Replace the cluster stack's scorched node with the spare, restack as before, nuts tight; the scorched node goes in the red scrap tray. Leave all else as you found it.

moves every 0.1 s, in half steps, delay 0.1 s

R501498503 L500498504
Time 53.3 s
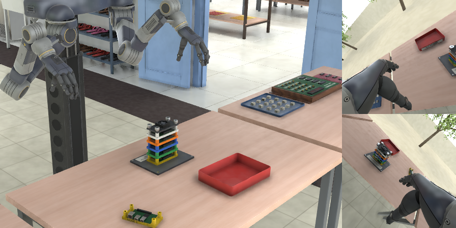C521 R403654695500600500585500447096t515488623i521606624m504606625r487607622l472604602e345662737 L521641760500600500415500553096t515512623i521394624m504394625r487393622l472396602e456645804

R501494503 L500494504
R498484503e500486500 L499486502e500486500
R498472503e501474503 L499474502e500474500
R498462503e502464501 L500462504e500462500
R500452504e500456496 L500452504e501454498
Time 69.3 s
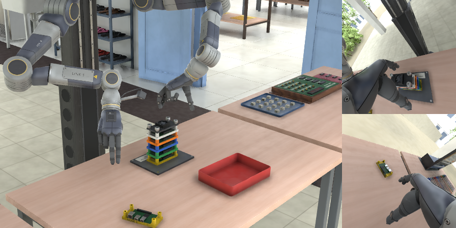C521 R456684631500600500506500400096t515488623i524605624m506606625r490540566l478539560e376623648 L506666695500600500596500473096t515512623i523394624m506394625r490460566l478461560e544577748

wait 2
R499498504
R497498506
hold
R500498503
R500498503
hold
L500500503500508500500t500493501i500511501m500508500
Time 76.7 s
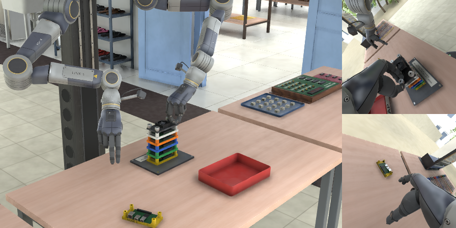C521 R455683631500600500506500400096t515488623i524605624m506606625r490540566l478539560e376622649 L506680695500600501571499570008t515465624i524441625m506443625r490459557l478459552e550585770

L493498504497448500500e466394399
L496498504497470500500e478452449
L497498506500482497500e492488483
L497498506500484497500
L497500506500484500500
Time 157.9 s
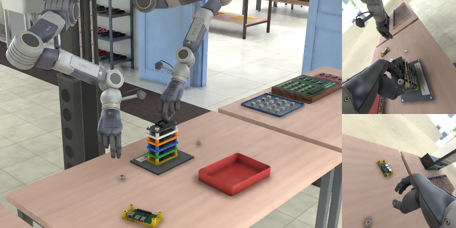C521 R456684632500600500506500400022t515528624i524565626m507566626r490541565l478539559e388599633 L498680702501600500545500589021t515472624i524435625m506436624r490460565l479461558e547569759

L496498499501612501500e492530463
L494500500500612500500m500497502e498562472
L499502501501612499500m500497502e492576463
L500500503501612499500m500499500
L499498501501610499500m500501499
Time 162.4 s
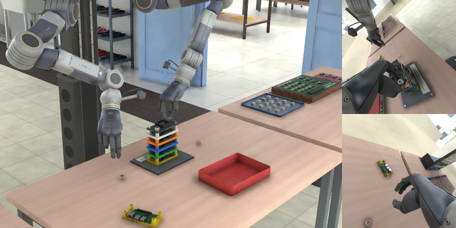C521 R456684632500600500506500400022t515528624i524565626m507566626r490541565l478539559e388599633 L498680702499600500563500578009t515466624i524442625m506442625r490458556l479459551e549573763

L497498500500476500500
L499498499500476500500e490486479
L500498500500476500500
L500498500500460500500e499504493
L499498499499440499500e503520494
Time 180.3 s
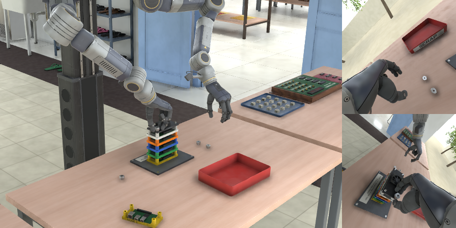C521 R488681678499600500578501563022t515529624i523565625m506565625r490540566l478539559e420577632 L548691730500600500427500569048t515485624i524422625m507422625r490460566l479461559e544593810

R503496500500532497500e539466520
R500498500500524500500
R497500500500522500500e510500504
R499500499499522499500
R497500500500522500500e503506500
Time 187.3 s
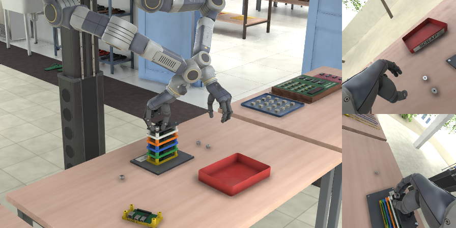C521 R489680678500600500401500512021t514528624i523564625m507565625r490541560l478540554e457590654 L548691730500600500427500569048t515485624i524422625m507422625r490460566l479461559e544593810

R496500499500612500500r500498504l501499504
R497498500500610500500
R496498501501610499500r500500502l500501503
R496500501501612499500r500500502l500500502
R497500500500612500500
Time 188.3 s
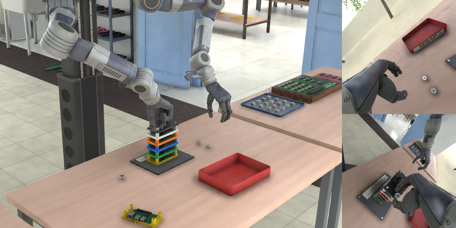C521 R488680677500600500560500580021t515528624i523565625m506564625r490540566l478539560e415589631 L548691730500600500427500569048t515485624i524422625m507422625r490460566l479461559e544593810

R500500503500570500500
R499498504500552500500
R501496501500532497500m501500500
R501496501500520497500e535474519
R500498500499516499500i500500501e510496504
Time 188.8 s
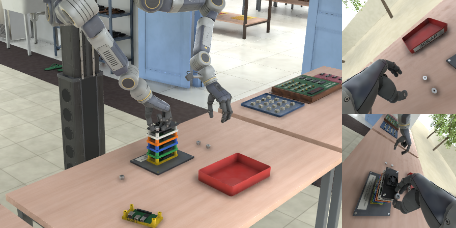C521 R489680678500600500590500543022t515528624i523565625m506566625r490540566l478539560e430567636 L548691730500600500427500569048t515485624i524422625m507422625r490460566l479461559e544593810

R497500500500516500500
R497500500500516500500e504502501
R499500501500516500500
R499500501500516500500e503504500
R499498501500516500500
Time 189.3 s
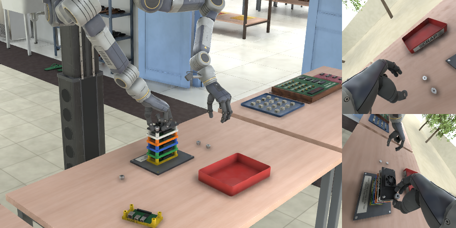C521 R489680677500600500596500529022t515528624i523565626m507566625r490540566l478539560e432566637 L548691730500600500427500569048t515485624i524422625m507422625r490460566l479461559e544593810

R497498500500516500500
R497500500500516500500e504504501
R499500501500516500500
R499498501500516500500
R497498500500518500500e503506500
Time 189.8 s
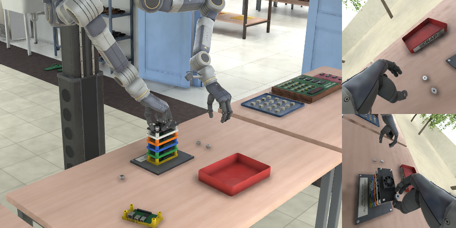C521 R489680677500600500599500514022t515528624i523565626m507566625r490540566l478539560e433566638 L548691730500600500427500569048t515485624i524422625m507422625r490460566l479461559e544593810

R499498501500548497500e492536489
R499500501500584497500e485582481
R494502500500604500500
R494500500501610501500
R499500501500612500500e551588529
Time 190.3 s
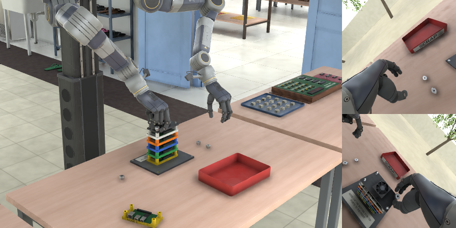C521 R489680677501600500586500450023t515528624i523565626m507566625r490540566l478539560e432580636 L548691730500600500427500569048t515485624i524422625m507422625r490460566l479461559e544593810

R500500500499614501500
R499500501499612501500e549578545
R497500503500608500500e546560547
R497498503499576499500
R497498500500532500500e514510514
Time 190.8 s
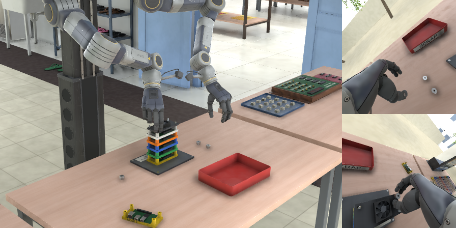C521 R489680678500600500503500400023t515528624i523565626m507566625r490540566l478539560e444601646 L548691730500600500427500569048t515485624i524422625m507422625r490460566l479461559e544593810

R499500499500506500500
hold
R497500500
hold
Rt500505500i500494500m500495500
R497498500500498500500
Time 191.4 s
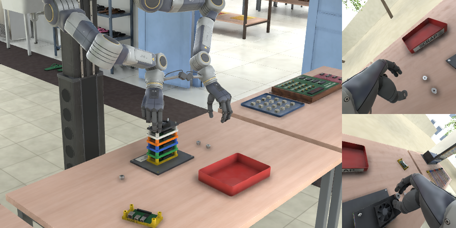C521 R489680677500600500496500400022t515528624i523565626m507565625r490540566l478539560e446603647 L548691730500600500427500569048t515485624i524422625m507422625r490460566l479461559e544593810

Rt500505500i500493499m500495500
R497498500500498500500t500505500i500493499m500495500
R497498500500496500500t500499500i500498500m500495500
Rt500503499i500498499m499499499
R497500500501494499500t501508497i499496498m499498498r500500499l500501499
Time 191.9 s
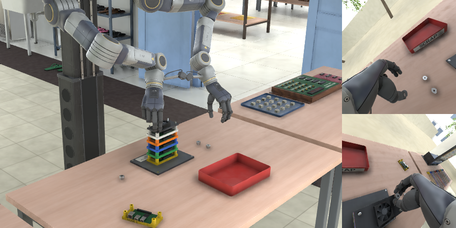C521 R489680677500600500498500400012t515531625i524558626m507559626r490540566l478539560e446602647 L548691730500600500427500569048t515485624i524422625m507422625r490460566l479461559e544593810

R499500501501488499500t501512497i499495498m499497498r500500497l501500497
R497498500499474499500t501510497m500496498l501501497
R497498500499436499500r500500497e485456476
R499498499499402499500r500500497l501500498
R499498499500390500500r500500497l500500498e455426460
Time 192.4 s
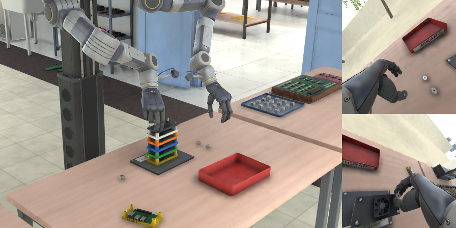C521 R489680678500600500534500406009t515534624i524557625m506559625r490540562l479540557e444598644 L548691730500600500427500569048t515485624i524422625m507422625r490460566l479461559e544593810

R499498499500388500500t500511497i499496499m500496499r500500497l500500498
R499498499500388500500t500512496i499495498r500500497l500500498e416446456
R499498499500388500500t500513496m500495498l500501498
R500498500500388497500r500501498l500501498e455428485
R501498499500388497500l500501498
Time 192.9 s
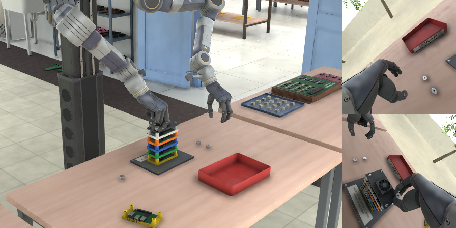C521 R488680678500600500599500484009t516534624i524557625m506558625r490540558l479540553e428580634 L548691730500600500427500569048t515485624i524422625m507422625r490460566l479461559e544593810

R501498499500388500500
R503496500500388500500t499512496m500496498r499501499l500501499
R503496500501388499500
R503496503501388499500e530524507
R503496503500388500500r500502499e518558499
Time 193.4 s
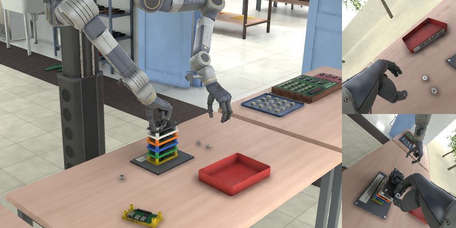C521 R488680678501600500562500579009t516534624i524557625m506558625r490542556l478542551e430568636 L548691730500600500427500569048t515485624i524422625m507422625r490460566l479461559e544593810

R501498501500388500500e524580502
R501498501499388501500
R501498501499388501500e572552536 Le501500496
R503498503500388500500t499509498i499496499
R500498503500390500500
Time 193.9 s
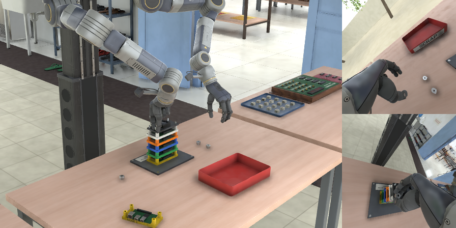C521 R488680677501600499470501595009t515534624i524557625m506559625r490543556l478542551e441582640 L548691730500600500427500569048t515485624i524422625m507422625r490460566l479461559e544593810

R500498503500390500500t499510497i498494498
R499498504499388501500t499512496e563516556
R499498504499388501500
R499500504500388500500
R497500503500388500500m500494498
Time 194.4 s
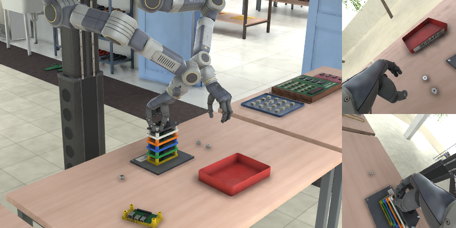C521 R489680677500600500402500521009t515534624i523557625m506559625r490543556l478542551e458586654 L548691730500600500427500569048t515485624i524422625m507422625r490460566l479461559e544593810

R497498503500390500500e519488523 Le501500496
R497500503500394500500
R496500501500410500500e501496499
R496498501500448500500
hold
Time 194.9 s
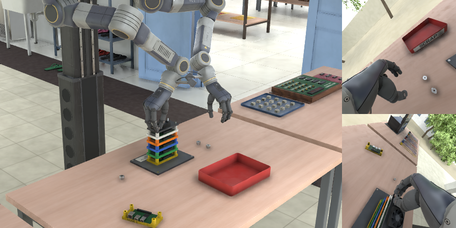C521 R489680677500600500432500426009t515534624i523557625m506559625r490543556l478542551e463582660 L548691730500600500427500569048t515485624i524422625m507422625r490460566l479461559e544593810

hold
Rt499509497i499495498m500496498
Rt498508498i499496499
Rt498507498m500497499
Rt499503499i500498499m500498499
R496500501501504499500t501500500i500500499m500501500
R496500501500508500500t500499500i500502500m500502500
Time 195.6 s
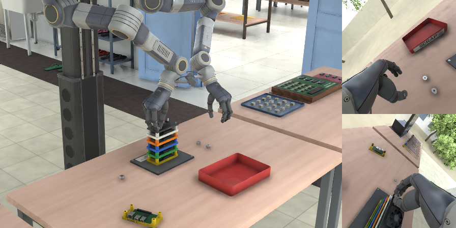C521 R489680677500600500434500425010t515533624i524558625m506559625r490543556l478542551e462582659 L548691730500600500427500569048t515485624i524422625m507422625r490460566l479461559e544593810

R497500500500514500500t500497500i500503500m500503500
R497500500500546500500t500496500i500504500m500504500
R497498500499584499500t500496500i500506500m500504500r500499502l500499501
R497498500500606497500t500498500r500498506l500499503
R497500500501612499500r500499504l500499503
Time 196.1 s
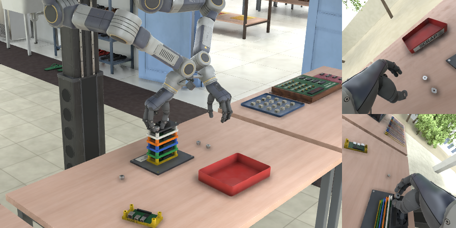C521 R489680678500600499407500463021t515528625i524564625m506564625r490543557l478541552e461585658 L548691730500600500427500569048t515485624i524422625m507422625r490460566l479461559e544593810

R497500500503612500500r500497504l501498505
R497498500501610499500r500498504l501499503
R496498499500610500500l500500503
R496500499500612500500r500500502l500500502
R497500500500612500500r500500502
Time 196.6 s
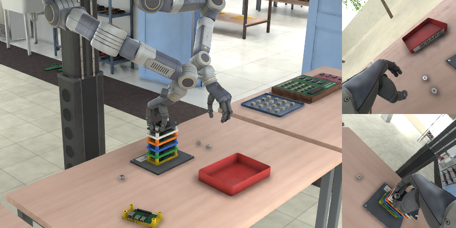C521 R489680677500600500423500564022t515528624i524566625m506565625r490540564l478540557e450592647 L548691730500600500427500569048t515485624i524422625m507422625r490460566l479461559e544593810

R497498500501612499500l501500501
R497498500501612499500r500501501l501500501
R497500500500610500500
R496500501499610499500
R499500501499612499500m500502501
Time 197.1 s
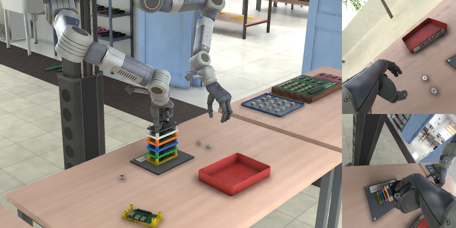C521 R488680677500600500518500598021t515528624i524566625m507563624r490540566l479539559e425593634 L548691730500600500427500569048t515485624i524422625m507422625r490460566l479461559e544593810

R499500501501600499500
R501500501501582499500m500503501
R501500504500572500500
R501498504500558500500
R501496501500536497500
